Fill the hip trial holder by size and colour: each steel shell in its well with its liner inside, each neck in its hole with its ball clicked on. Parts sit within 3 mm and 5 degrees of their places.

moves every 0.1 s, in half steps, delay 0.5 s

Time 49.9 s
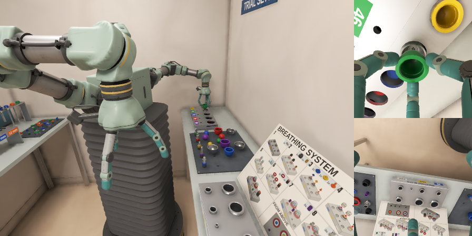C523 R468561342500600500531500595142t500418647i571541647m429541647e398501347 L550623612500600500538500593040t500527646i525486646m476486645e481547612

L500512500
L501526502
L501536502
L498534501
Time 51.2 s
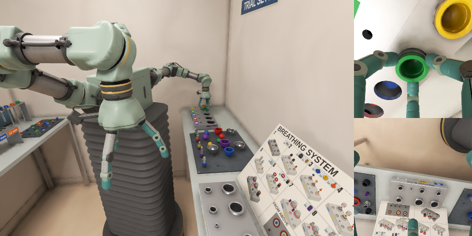C523 R468561342500600500531500595142t500418647i571541647m429541647e398501347 L550632612500600500538500593040t500527646i525486646m476486646e484550612

Lt500501500i501499500m499499500
L497498499500496500500t500503500i502499500m498499500
L499498498500496500500t500504499i503498499m497498499
L498494497500496500500t500509500i507496500m493496500
L500476493500496500500t500509500m492496500
L502458482500494500500
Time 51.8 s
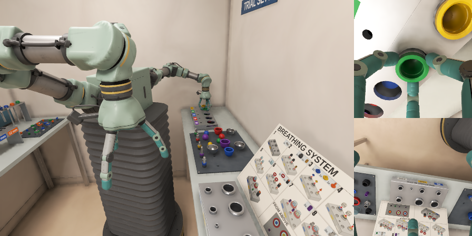C523 R468561342500600500531500595142t500418647i571541647m429541647e398501347 L550632612500600499537500593041t500527646i526485647m476486646e483550612

L512450450500490500500
L521456415502488499500
L530472389500488500500
L533484380500488500500
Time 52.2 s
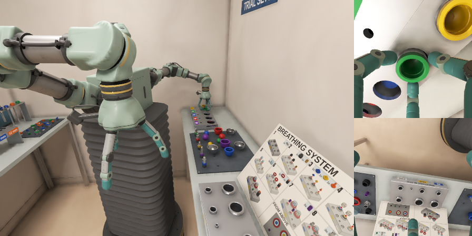C523 R468561342500600500531500595142t500418647i571541647m429541647e398501347 L550632612500600499534501594050t500533646i529483646m472484646e483550612

L534492377500486500500
L532496378500486500500
L532498378500486500500
L533498380500488500500e571526455
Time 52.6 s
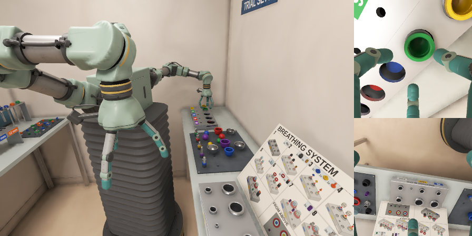C523 R468561342500600500531500595142t500418647i571541647m429541647e398501347 L552625604500600500529500596062t500539646i533481646m466481646e484549611

L534496377500488500500
L533496380500488500500
L532496378500488500500
L533498380499486498500
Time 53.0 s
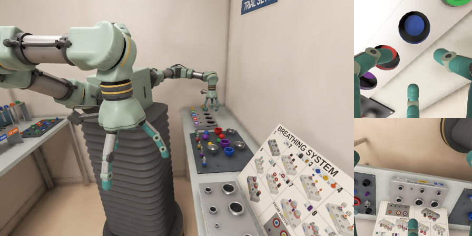C523 R468561342500600500531500595142t500418647i571541647m429541647e398501347 L559623582500600500521500598062t500539646i533481646m466481646e493554607

L533498380499486498500
L532498381500486500500
L531496384500488500500
L530496392500490500500
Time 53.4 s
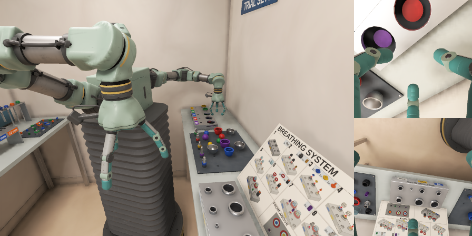C523 R468561342500600500531500595142t500418647i571541647m429541647e398501347 L565623560500600500513500599062t500539646i533481646m466481646e506559598

L523498411499492498500
L517498433499494498500
L509498464
L503496486
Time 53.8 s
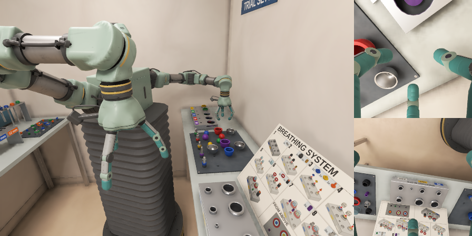C523 R468561342500600500531500595142t500418647i571541647m429541647e398501347 L572623538500600500505500600062t500539646i533481646m466481646e519563585

hold
hold
hold
hold
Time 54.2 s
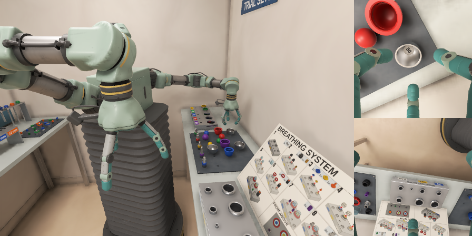C523 R468561342500600500531500595142t500418647i571541647m429541647e398501348 L577623521500600500499500600062t500539646i533481646m466481646e528565572

L498498501500498500500
L498508501
L498526501
L499544503
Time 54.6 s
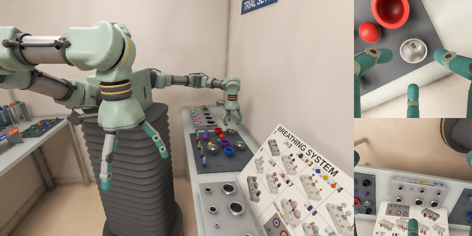C523 R468561342500600500531500595142t500418647i571541647m429541647e397501348 L577623519500600500499500600062t500539646i533481646m466481646e529566571

L499552503
L498550501
L498540501
L497526502
L498512501
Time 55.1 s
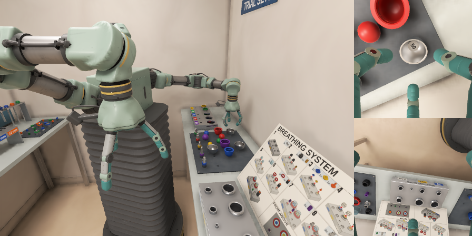C523 R468561342500600500531500595142t500418647i571541647m429541647e398501347 L578625519500600500498500600062t500539646i533481646m466481646e529567571

hold
hold
hold
hold
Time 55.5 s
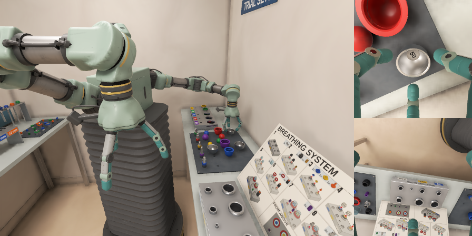C523 R468561342500600500531500595142t500418647i571541647m429541647e398501347 L578634519500600500498500600062t500539646i533481646m466481646e529572570

hold
hold
L498496504
hold
hold
L498498501
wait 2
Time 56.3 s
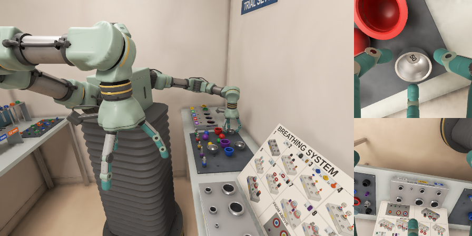C523 R468561342500600500531500595142t500418647i571541647m429541647e398501348 L578636519500600500498500600062t500539646i533481646m466481646e528573570

Lt500496500i496502500m504502500
hold
Lt500496500i496502500
Lt500496500i496502500m503502500
Lt500496500i496502500m503502500
Lt500496500i496502500m503502500
Lt500496500i496503500m503502500
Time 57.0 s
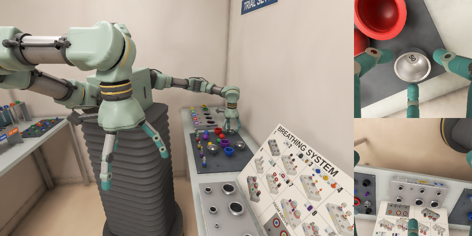C523 R468561342500600500531500595142t500418647i571541647m429541647e398501348 L578636519500600500498500600058t500537646i532482646m468482646e528573570

Lt500501500i501500500m503502501
Lt500496499i494504498m505503499
Lt500491497i488507495m511506496
Lt500486495i482510492m515508493
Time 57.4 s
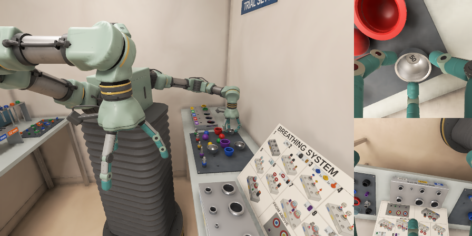C523 R468561342500600500531500595142t500418647i571541647m429541647e398501348 L578636519500600500498500600048t500532646i527484647m472484646e528573570

Li483509493
L498488501500502500500i484509494
L498472501500504500500
L495456513500508500500
L487444534498512501500
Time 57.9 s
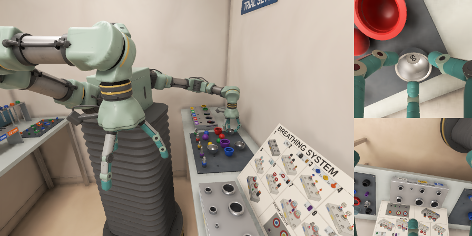C523 R468561342500600500531500595142t500418647i571541647m429541647e398501348 L578636519500600500498500600045t500531646i526485646m474485646e528573570

L477446562498516501500
L465458590500518500500
L459474609500520500500
L455488618500522500500
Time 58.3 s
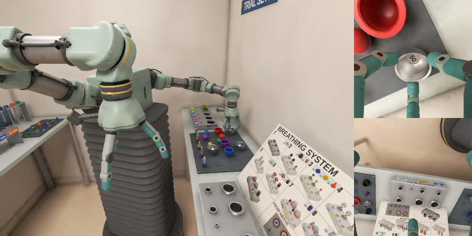C523 R468561342500600500531500595142t500418647i571541647m429541647e398501348 L578633519500600500499500600044t500530646i525485646m474485646e528572570

L457494620500522500500
L455498618500522500500
L455498618500522500500t500488496i485511493
R497498499 L455498618500522500500
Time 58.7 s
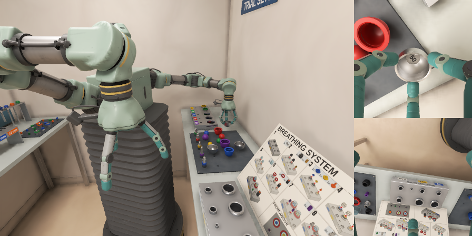C523 R468561342500600500531500595142t500418647i571541647m429541647e397501348 L573625531500600500509500600044t500530646i525485646m474485646e524566579

L455498618500520500500
L455498618501520502500
L456498616501520502500
L458498612500520500500
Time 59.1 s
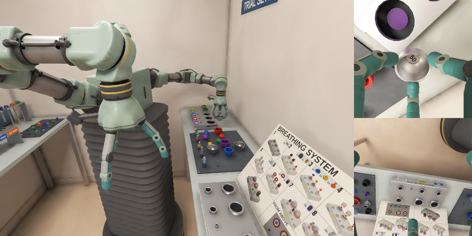C523 R468561342500600500531500595142t500418647i571541647m429541647e398501347 L565624552500600500523500597044t500530646i525485646m474485646e511561594

L462502597500518500500
L470504577500514500500
L480504548500510500500
L490500524
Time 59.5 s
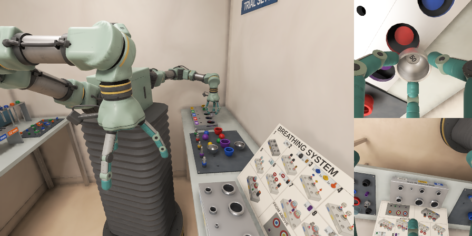C523 R468561342500600500531500595142t500418647i571541647m429541647e398501347 L558624574500600500536500593044t500530646i526485646m474485645e497556605

hold
hold
hold
hold
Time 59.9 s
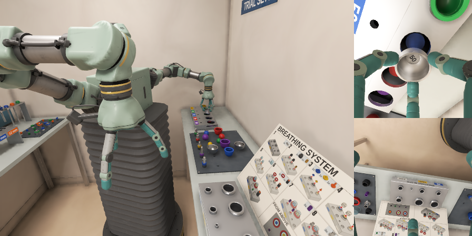C523 R468561342500600500531500595142t500418647i571541647m429541647e398501347 L551625591500600500545501589044t500530646i526485646m474485645e486551610

Li484509494m513509495
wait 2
L497510499
L497522499
L497532499
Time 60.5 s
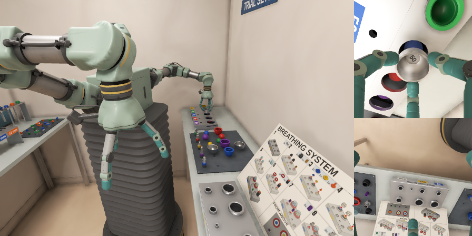C523 R468561342500600500531500595142t500418647i571541647m429541647e398501347 L551626592500600500547501588044t500530646i526485646m474485645e485550611

L497530499
L497524499
L497518499
hold
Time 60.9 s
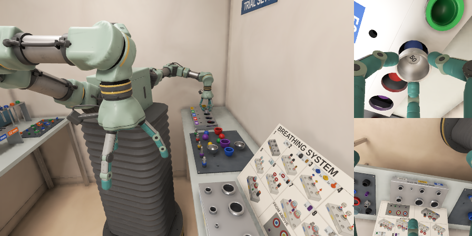C523 R468561342500600500531500595142t500418647i571541647m429541647e398501347 L551626592500600500547500588044t500530646i525485646m473486646e485550611

Li485511494m515508494
hold
hold
Lt500494498i492505497m507504497
